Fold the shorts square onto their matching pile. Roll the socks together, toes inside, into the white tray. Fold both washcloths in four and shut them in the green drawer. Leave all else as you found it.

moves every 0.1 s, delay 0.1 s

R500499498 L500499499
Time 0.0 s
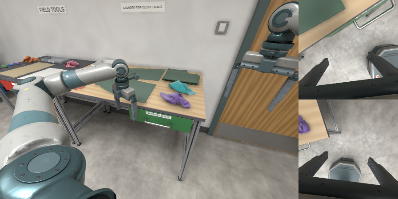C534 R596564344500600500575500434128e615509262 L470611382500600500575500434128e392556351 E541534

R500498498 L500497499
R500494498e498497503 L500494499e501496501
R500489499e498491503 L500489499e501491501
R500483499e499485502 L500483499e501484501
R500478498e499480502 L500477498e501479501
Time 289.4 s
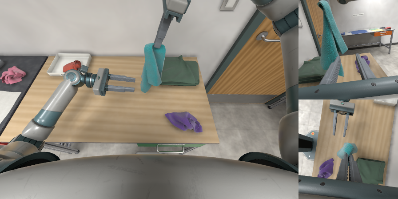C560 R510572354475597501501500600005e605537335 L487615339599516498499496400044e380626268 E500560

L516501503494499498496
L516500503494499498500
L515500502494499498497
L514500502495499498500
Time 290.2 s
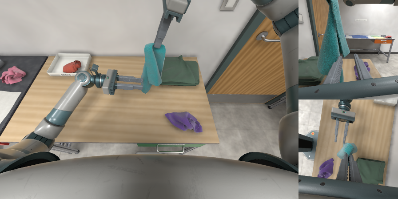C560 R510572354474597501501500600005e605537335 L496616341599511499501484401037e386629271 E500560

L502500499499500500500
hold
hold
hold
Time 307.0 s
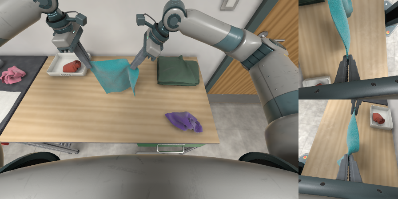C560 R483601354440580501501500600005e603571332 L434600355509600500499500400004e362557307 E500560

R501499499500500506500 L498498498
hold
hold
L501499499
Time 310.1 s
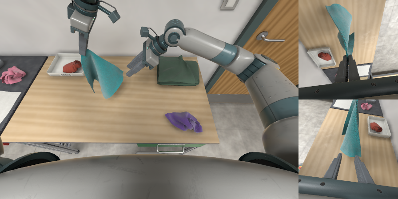C560 R478608354430571501501500600048e603581328 L434581355453588500499500400004e386518325 E500560

R509496499500500500505
R514494499500500499500
R519491498500500498504
R522489498500500498500
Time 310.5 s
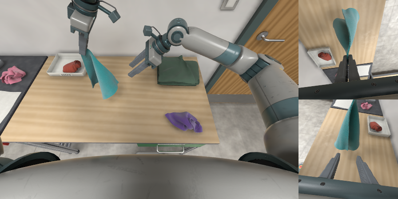C560 R483606354430572501501500600057e607580327 L435581355453588500499500400004e386518325 E500560

R524488499500500498503
R523489499500500498500
R522489499500500497500
R517491498
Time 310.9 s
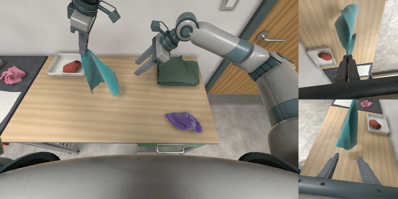C560 R489603354432573501502500600060e612576326 L435581355453588500499500400004e386518325 E500560

R513494498
hold
R503498499
hold
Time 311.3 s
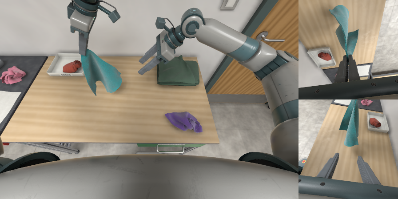C560 R493601354433574501501500600060e614575325 L435581355453588500499500400004e386518325 E500560

hold
hold
hold
R499498499
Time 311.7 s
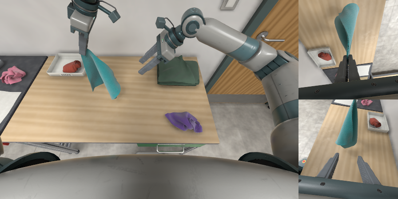C560 R493601354433574501501500600060e614575325 L435581355453588500499500400004e386518325 E500560

hold
hold
hold
hold
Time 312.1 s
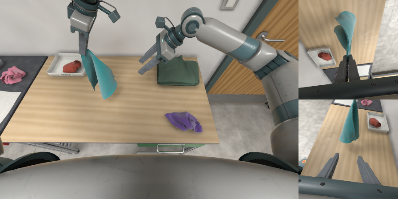C560 R493601354433574501501500600060e614575325 L435581355453588500499500400004e386518325 E500560

hold
hold
hold
hold
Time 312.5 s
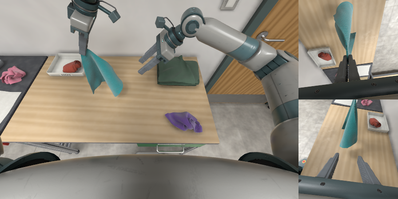C560 R492601354433574501501500600060e614575325 L435581355453588500499500400004e386518325 E500560

hold
hold
hold
hold
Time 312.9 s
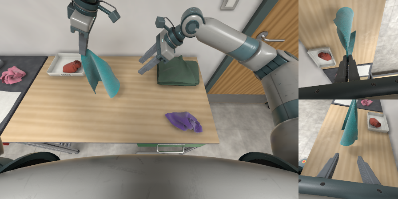C560 R492601354433574501501500600060e614575325 L435581355453588500499500400004e386518325 E500560

hold
hold
hold
hold
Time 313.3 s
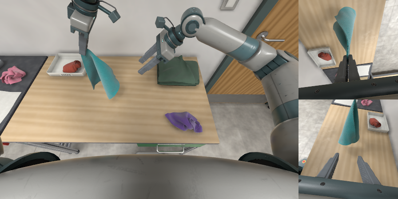C560 R492601354433574501501500600060e614575325 L435581355453588500499500400004e386518325 E500560

hold
hold
hold
hold
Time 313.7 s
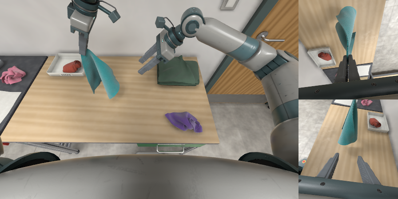C560 R492601354433574501501500600060e614575325 L435581355453588500499500400004e386518325 E500560

hold
hold
hold
hold
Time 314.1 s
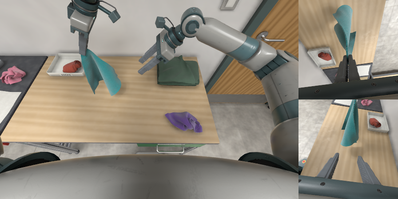C560 R492601354433574501501500600060e614575325 L435581355453588500499500400004e386518325 E500560

hold
hold
hold
hold
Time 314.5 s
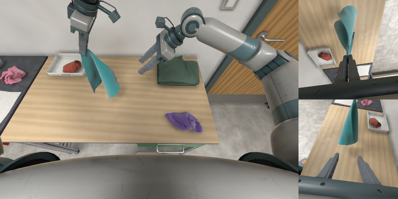C560 R492601354433574501501500600060e614575325 L435581355453588500499500400004e386518325 E500560

hold
hold
hold
hold
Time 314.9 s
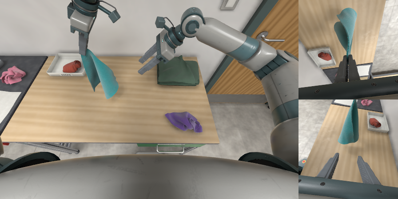C560 R492601354433574501501500600060e614575325 L435581355453588500499500400004e386518325 E500560

hold
hold
hold
hold
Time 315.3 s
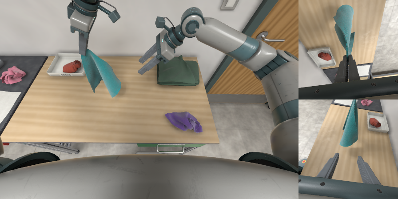C560 R492601354433574501501500600060e614575325 L435581355453588500499500400004e386518325 E500560

hold
hold
hold
hold
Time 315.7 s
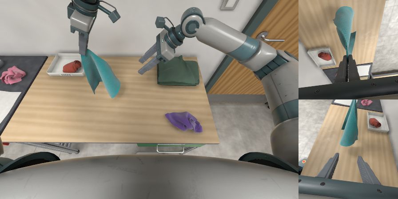C560 R492601354433574501501500600060e614575325 L435581355453588500499500400004e386518325 E500560

hold
hold
hold
hold
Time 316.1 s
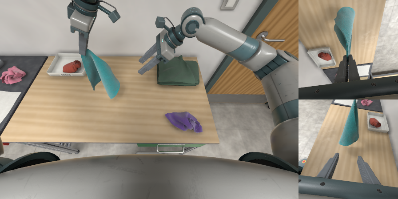C560 R492601354433574501501500600060e614575325 L435581355453588500499500400004e386518325 E500560

hold
hold
hold
hold
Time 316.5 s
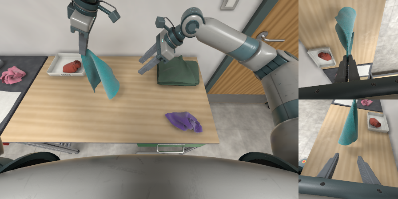C560 R492601354433574501501500600060e614575325 L435581355453588500499500400004e386518325 E500560

hold
hold
hold
hold
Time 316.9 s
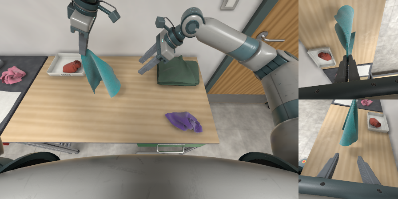C560 R492601354433574501501500600060e614575325 L435581355453588500499500400004e386518325 E500560

hold
hold
hold
hold
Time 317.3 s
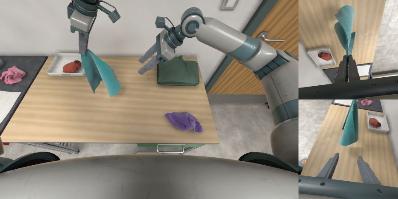C560 R492601354433574501501500600060e614575325 L435581355453588500499500400004e386518325 E500560

hold
hold
hold
hold
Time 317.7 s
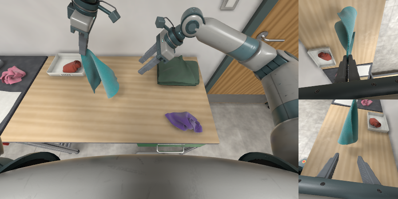C560 R492601354433574501501500600060e614575325 L435581355453588500499500400004e386518325 E500560

hold
hold
hold
hold
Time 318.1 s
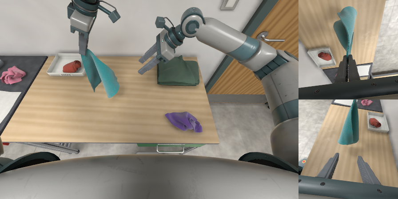C560 R492601354433574501501500600060e614575325 L435581355453588500499500400004e386518325 E500560

hold
hold
hold
hold
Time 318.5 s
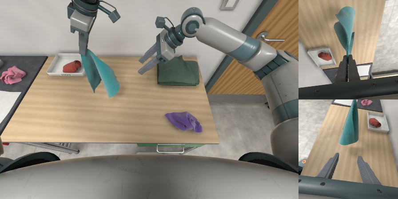C560 R492601354433574501501500600060e614575325 L435581355453588500499500400004e386518325 E500560

hold
hold
hold
hold
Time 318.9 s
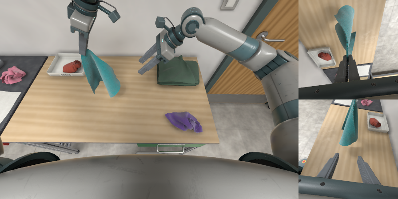C560 R492601354433574501501500600060e614575325 L435581355453588500499500400004e386518325 E500560

hold
hold
hold
hold
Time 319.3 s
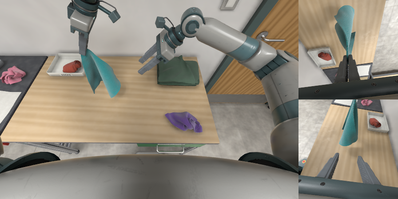C560 R492601354433574501501500600060e614575325 L435581355453588500499500400004e386518325 E500560

hold
hold
hold
hold
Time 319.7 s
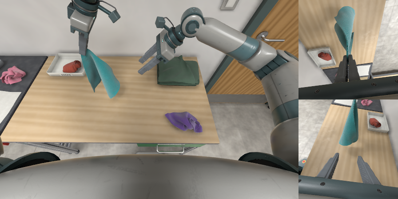C560 R492601354433574501501500600060e614575325 L435581355453588500499500400004e386518325 E500560

hold
hold
hold
hold
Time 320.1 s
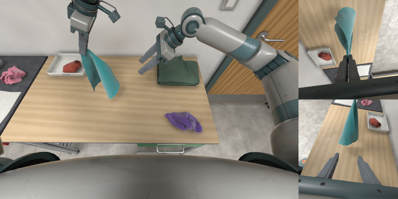C560 R492601354433574501501500600060e614575325 L435581355453588500499500400004e386518325 E500560

hold
hold
hold
hold
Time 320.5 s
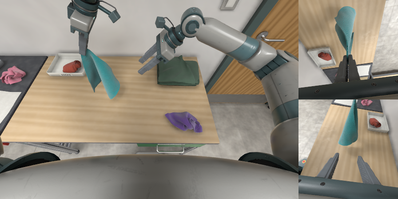C560 R492601354433574501501500600060e614575325 L435581355453588500499500400004e386518325 E500560

hold
hold
hold
hold
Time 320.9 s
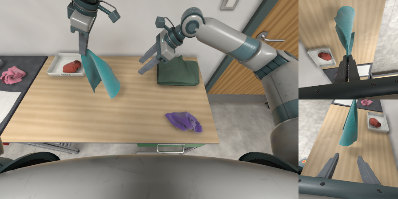C560 R492601354433574501501500600060e614575325 L435581355453588500499500400004e386518325 E500560

hold
hold
hold
hold
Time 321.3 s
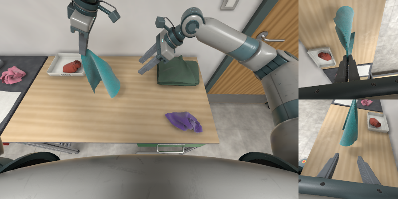C560 R492601354433574501501500600060e614575325 L435581355453588500499500400004e386518325 E500560

hold
hold
hold
hold
hold
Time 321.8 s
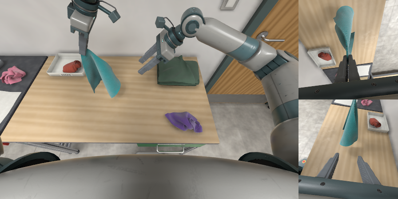C560 R492601354433574501501500600060e614575325 L435581355453588500499500400004e386518325 E500560

hold
hold
hold
hold
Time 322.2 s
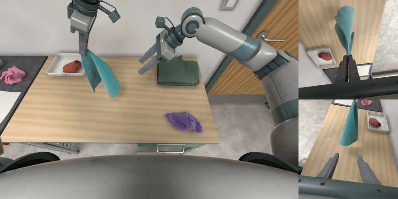C560 R492601354433574501501500600060e614575325 L435581355453588500499500400004e386518325 E500560

hold
hold
hold
hold
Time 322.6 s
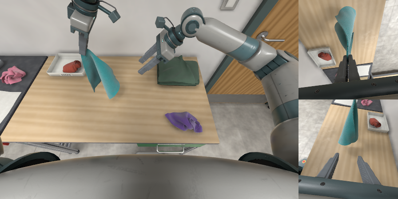C560 R492601354433574501501500600060e614575325 L435581355453588500499500400004e386518325 E500560

hold
R500500499 Le502496500
R500500498500500501500 L501499499500501501500
R500501498500500502500 L501498499500503501500e504489499
R500502498500500503500 L502499499500505500500e503488498
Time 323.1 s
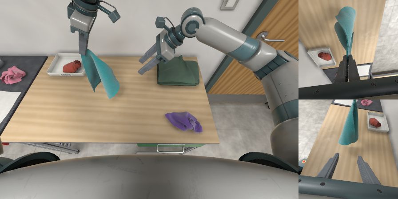C560 R492601354433574501501500600060e615575325 L435581355453588501498500400004e387516324 E500560

R500504497500500504500 L503498500500509500500e503483496
R499505497500500505500 L504498501500512500500e502482495
R499505496501500506500 L505498502500516500500e503479494
R499506496501500506500 L505498502501518500500e503479493
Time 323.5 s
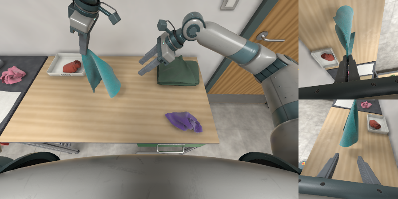C560 R492603353428570501501500600060e616579323 L436581356453588507485500401004e388510323 E500560

R499507496500500507500 L506498503501521500500e503474490
R499507496500500507500 L506498503500523500500e501478490
R498507496500500508500 L507498503500524499500e497487491
R498507496500500508500 L507498504500524499500
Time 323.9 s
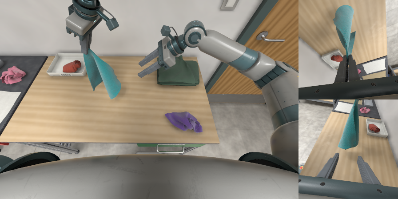C560 R492605353424565501501500600060e619584319 L437580357456588517463500407004e388502319 E500560

R498508496500500508500 L507498504500524499500
R498508496500500508500 L506498504500524500500
R497508496500500507500 L507498503500524500500
R497507495500500507500 L507498503500524500500
